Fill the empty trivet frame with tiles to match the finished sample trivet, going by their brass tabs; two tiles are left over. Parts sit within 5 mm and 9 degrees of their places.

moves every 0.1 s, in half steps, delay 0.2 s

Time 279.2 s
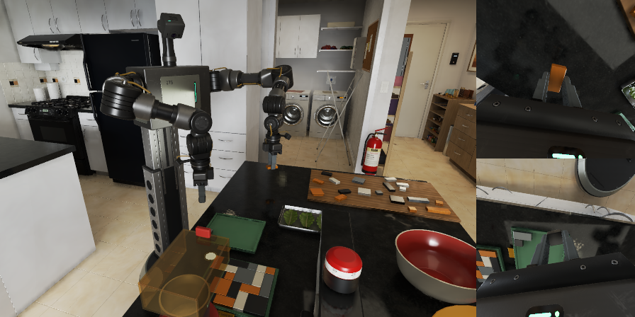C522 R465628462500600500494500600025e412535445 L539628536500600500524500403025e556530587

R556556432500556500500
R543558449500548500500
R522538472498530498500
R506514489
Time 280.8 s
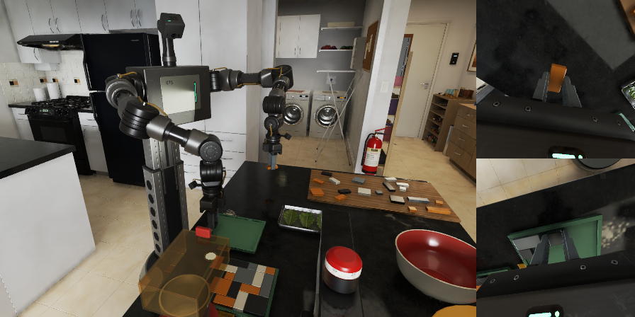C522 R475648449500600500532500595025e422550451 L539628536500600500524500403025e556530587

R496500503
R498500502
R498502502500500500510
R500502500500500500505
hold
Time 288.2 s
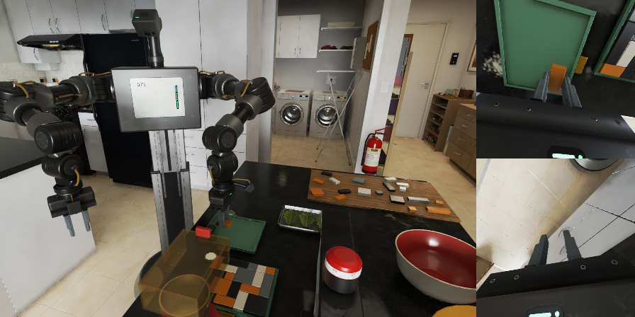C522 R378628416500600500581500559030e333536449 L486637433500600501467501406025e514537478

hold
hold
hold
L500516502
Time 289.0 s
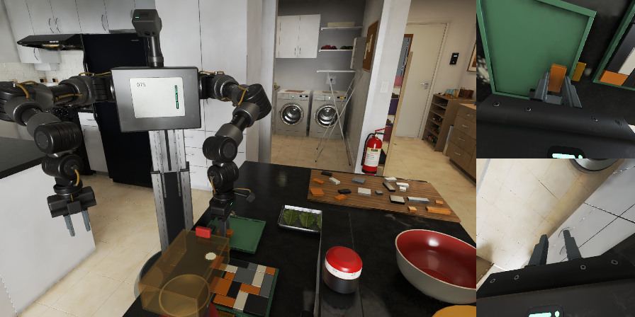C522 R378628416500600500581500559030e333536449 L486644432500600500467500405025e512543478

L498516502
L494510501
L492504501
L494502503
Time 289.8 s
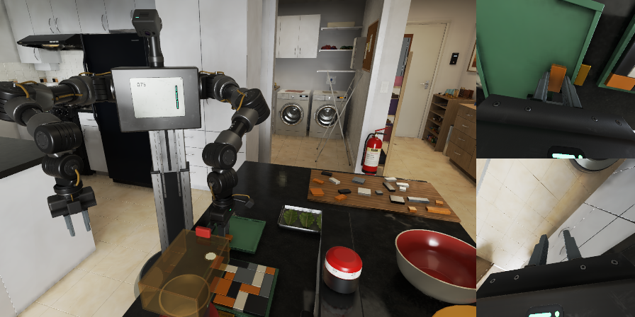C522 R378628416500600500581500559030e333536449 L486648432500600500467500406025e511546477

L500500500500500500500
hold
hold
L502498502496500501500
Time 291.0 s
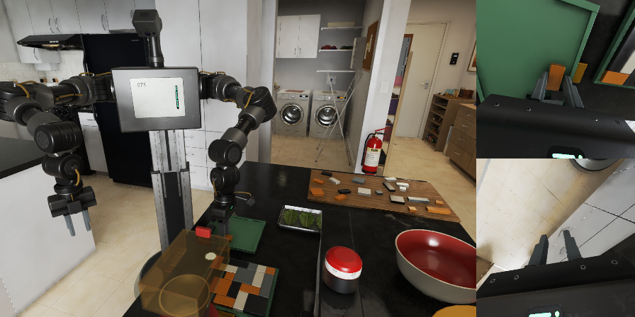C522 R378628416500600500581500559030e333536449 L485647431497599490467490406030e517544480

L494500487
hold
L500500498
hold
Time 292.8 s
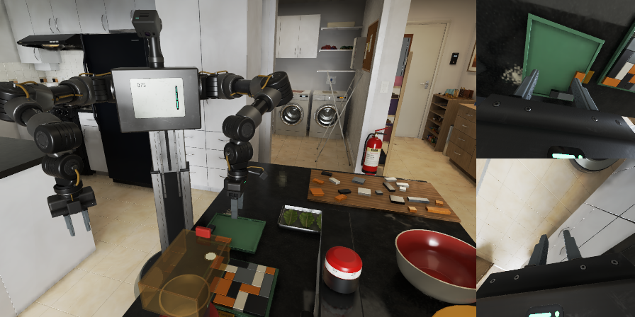C522 R378628416500600500581500559030e333536449 L501631449498600493475493404064e540532495

L584490582504494499500e568488582
L587492579504492499500e562488585
L587492577504492499500e556492588
L589496575506492499500
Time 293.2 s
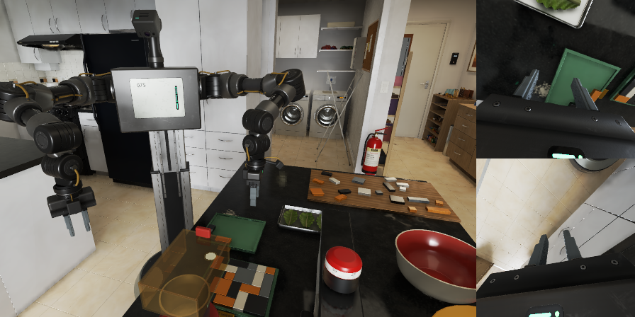C522 R378628416500600500581500559030e333536449 L516629464499600495478495402064e551530508

L590496571506494499500e547516592
L594500568504494499500
L598504568504492499500
L597506564502492500500
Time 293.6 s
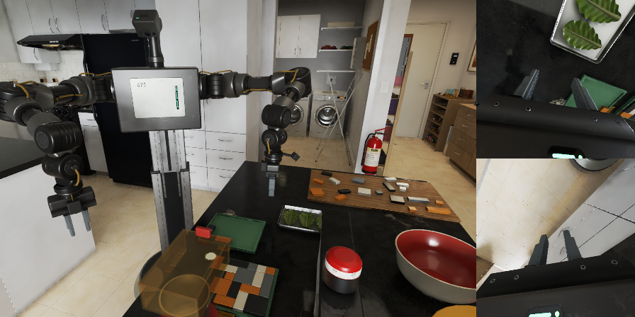C522 R378628416500600500581500559030e333536449 L534628479499600498484498401064e562531526

L599508561502492498500
L598514555500492498500
L599520553500492498500
L599526549500494500500
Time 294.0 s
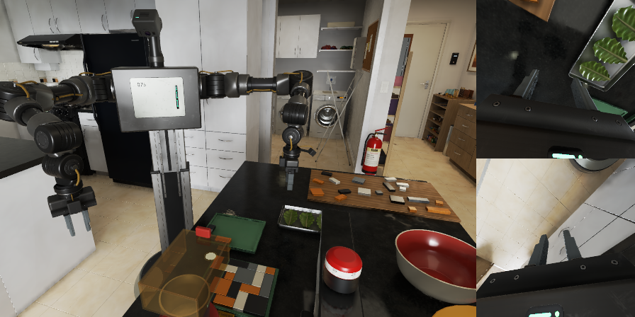C522 R378628416500600500581500559030e333536449 L553629492499600500489500401064e568534545

L601528547502494500500
L591526540502494500500
L578522532500494498500
L556514524
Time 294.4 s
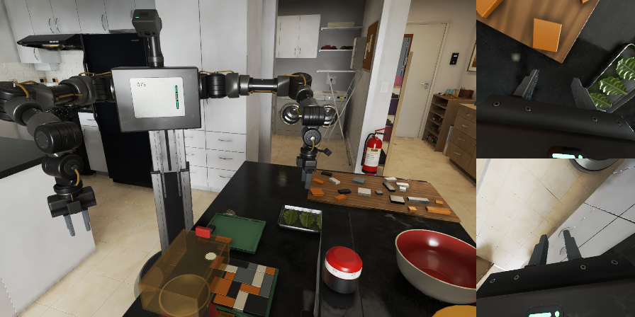C522 R378628416500600500581500559030e333536449 L574634502499600500494500400064e570537556

L537510516500498498500
L517504507
L507500503
hold
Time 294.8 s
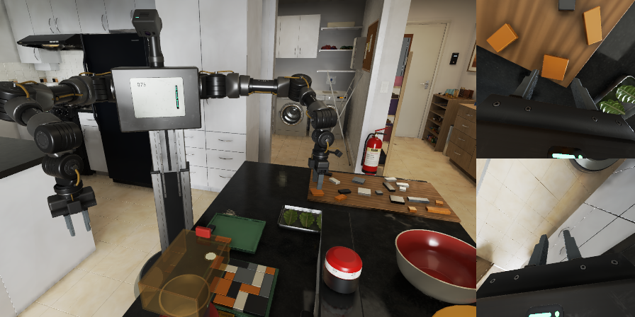C522 R378628416500600500581500559030e333536449 L587638507499600500497500400064e570539558

L500500500
hold
L498512502500498500500
L497530505
L497542505500498500500
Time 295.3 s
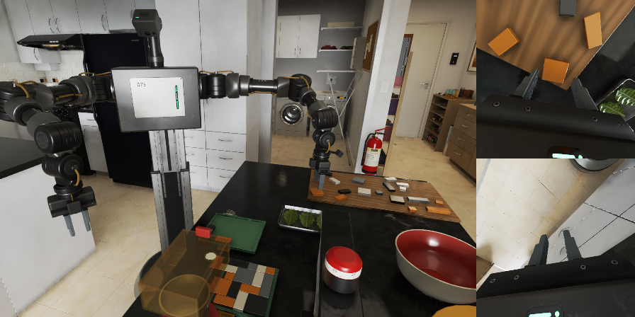C522 R378628416500600500581500559030e333536449 L587638508500600500497500400064e570539558

L498538500
L500528498
L500520500
L498512500
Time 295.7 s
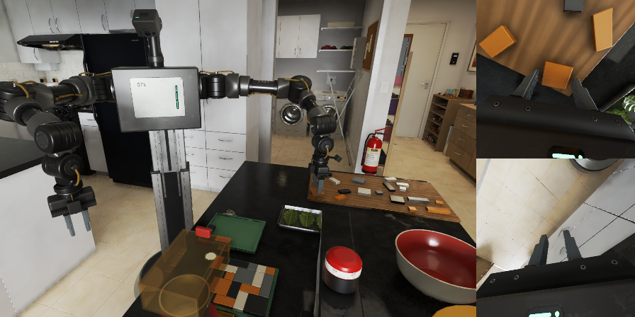C522 R378628416500600500581500559030e333536449 L587645508500600500498500400064e570541556

L498506500
hold
hold
L500500500500500500483
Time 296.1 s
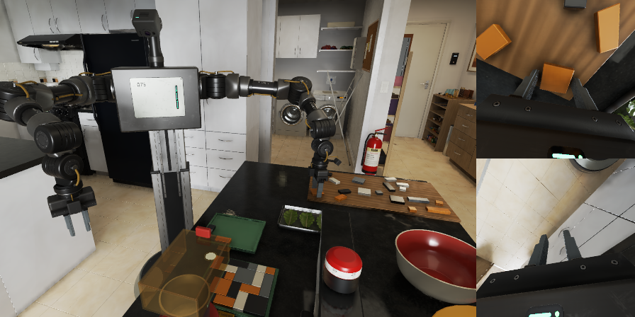C522 R378628416500600500581500559030e333536449 L587648508500600500498500400064e570542555

hold
hold
hold
hold
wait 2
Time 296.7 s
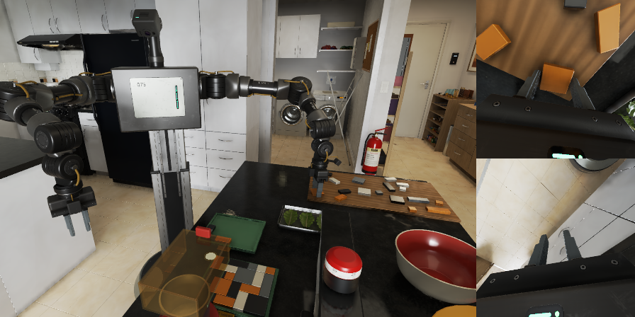C522 R378628416500600500581500559030e333536449 L587648508500600500498500400051e570542555

hold
L500492500
L500458500
L500418500
L500400500
L498412502
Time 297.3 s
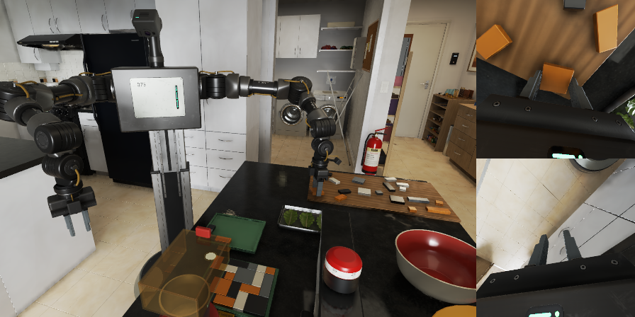C522 R378628416500600500581500559030e333536449 L587643508500600500498500400051e570540558

L498446502
hold
L500498498
hold
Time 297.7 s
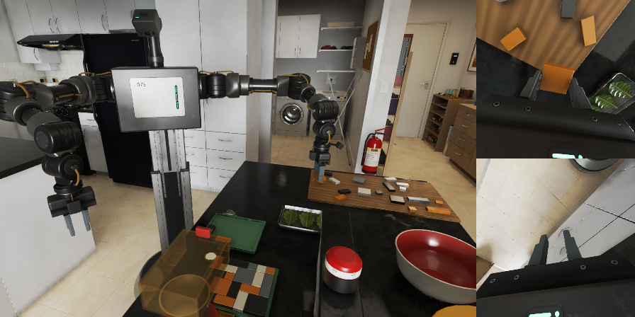C522 R378628417500600500581500559030e333536449 L587629508500600500498500400051e570537562

hold
hold
hold
hold
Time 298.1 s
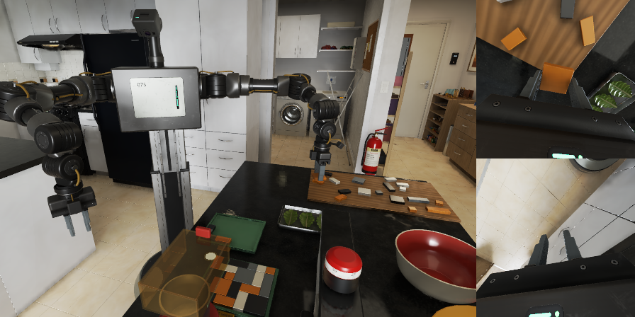C522 R378628416500600500581500559030e333536449 L587629508500600500498500400051e570537562

L500498500
hold
hold
hold
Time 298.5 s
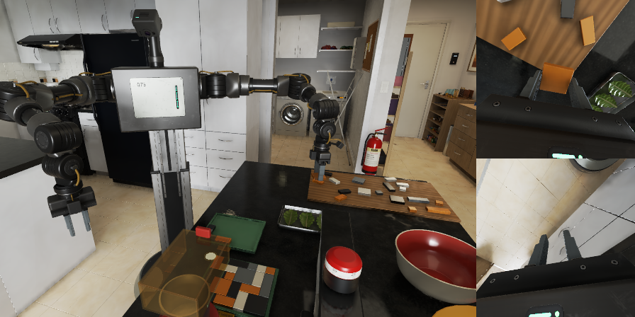C522 R378628416500600500581500559030e333536449 L587628508500600500498500400051e570537562

L478498487
L453498471500504500500
L426498453500506500500
L410498441500508500500
L401498437500508500500
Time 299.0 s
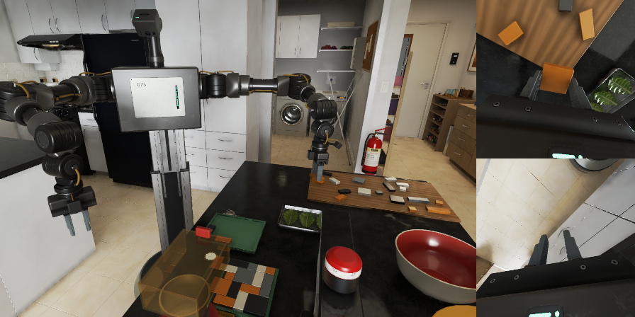C522 R378628416500600500581500559030e333536449 L583628506500600500497500400051e570537560

L399498437500508500500
L399498437500508502500
L399500437500508502500
L401502439500508502500e479492416
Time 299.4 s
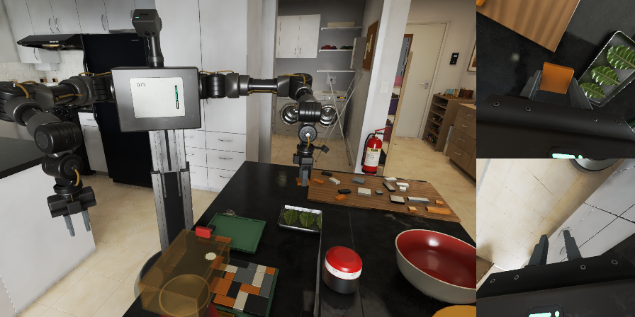C522 R378628416500600500581500559030e333536449 L561628492501600500491500400051e568536545

L399504437500510500500
L401502435498510500500
L399506435500508500500
L401506437500508500500
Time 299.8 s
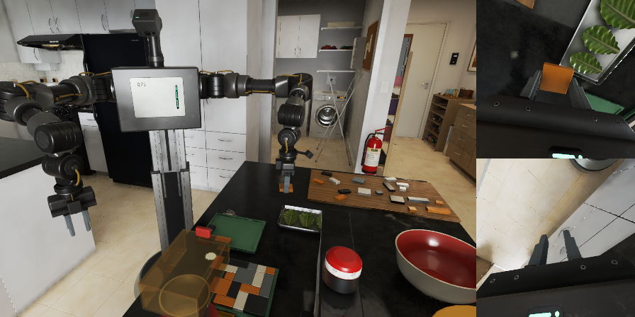C522 R378628416500600500581500559030e333536449 L544629481500600500486500401051e564535532

L401508439500508500500
L401508437498508500500e443504410
L401510437498508502500e436504415
L401510437500510500500e428506416
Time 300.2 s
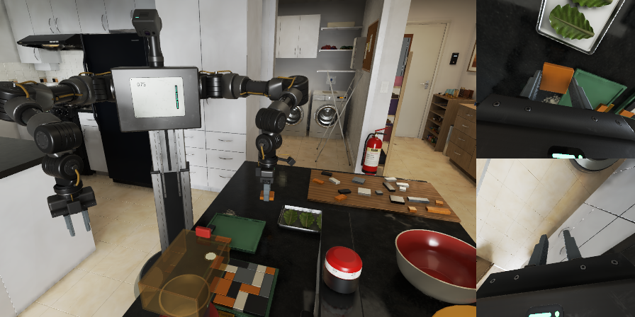C522 R378628416500600500581500559030e333536449 L521630467500600500479500402051e552537509

L401510439500510500500e422508417
L401512439500508500500
L403510436498508500500
L415520449498508500500
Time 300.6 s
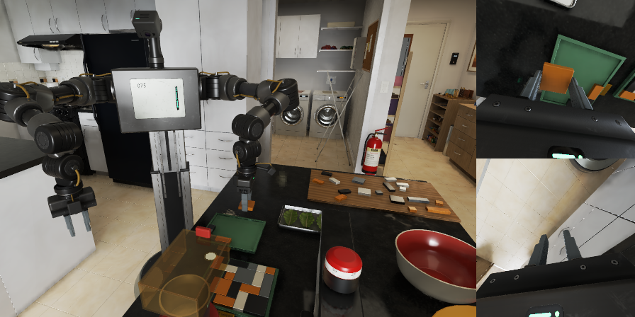C522 R378628416500600500581500559030e333535449 L501633454500600501473501404051e536539492

L433520458498506500500
L459526474500504500500
L482528489
L498520498
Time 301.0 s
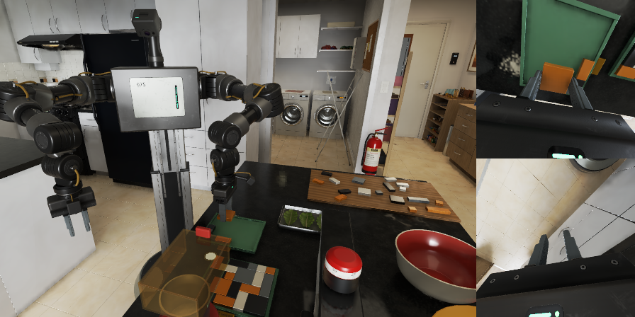C522 R378629416500600500581500559030e333536449 L485636444500600500469500405051e522543483

L500508500
hold
hold
hold
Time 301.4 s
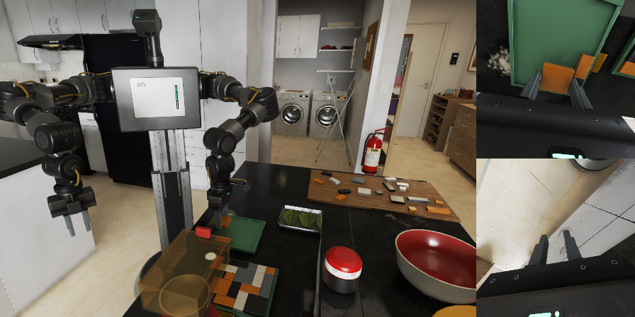C522 R378628416500600500581500559030e333536449 L484640443500600500468500405051e521545482

L500512502500502500500
L502526502
L502534502
L500528500
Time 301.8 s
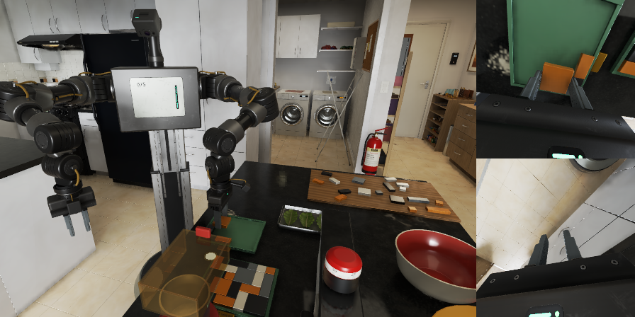C522 R378628416500600500581500559030e333536449 L483642443500600500467500405051e521546482

L500522500
L498516500
L496508501
L492504503
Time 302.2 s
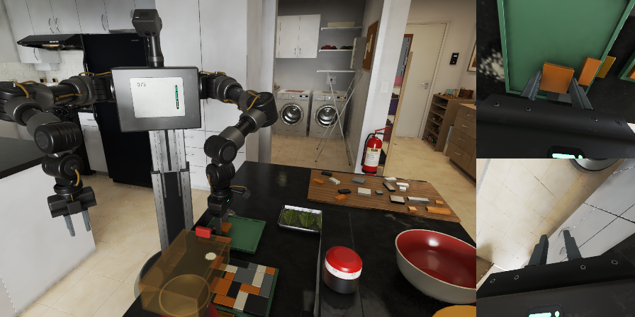C522 R378628416500600500581500559030e333536449 L484647443500600500467500406051e520550482

hold
hold
L498500500
L500502500500500500510
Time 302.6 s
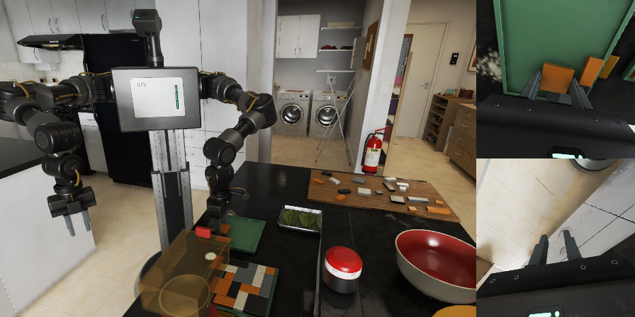C522 R378628416500600500581500559030e333536449 L483648443500600500468500405051e519550482

L500502500500500500505
hold
hold
L500498500498500500500
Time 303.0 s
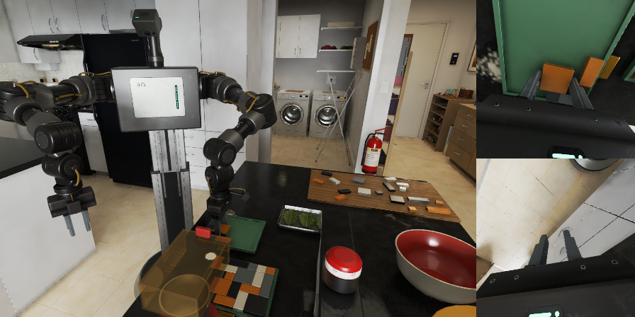C522 R378628416500600500581500559030e333536449 L483649443500600500467500405056e519550482

L502494500494500503500
L502488500490500504500
L502486502486500504500
L498488500485500504500
